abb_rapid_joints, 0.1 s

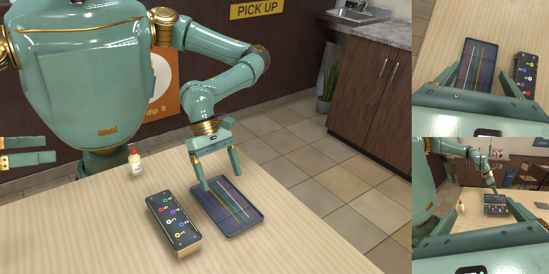R joints 46 52 -23 107 -77 87 -100, 456 -169 243, -6 96 -26, 95 13 27, 110. L joints 84 46 -85 117 73 -98 -73, 552 192 86, 56 5 -83, 6 -100 -2, 89. Torso joints 262. Camera 1029 -121 607, -72 40 -57, 48 88 1
T_ROB_R: MoveAbsJ [45.5,52.4,-23.0,107.1,-76.7,86.6,-100.2], vmax, fine, tool0;
T_ROB_R: g_MoveTo 110.0;
T_ROB_L: MoveAbsJ [83.6,45.6,-85.0,117.1,72.5,-97.9,-72.7], vmax, fine, tool0;
T_ROB_L: g_MoveTo 89.4;
Set_torso [262.3];

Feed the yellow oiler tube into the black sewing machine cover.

T_ROB_L: MoveAbsJ [82.1,43.9,-85.1,112.5,69.8,-94.6,-75.8], vmax, fine, tool0;
T_ROB_L: g_MoveTo 65.0;
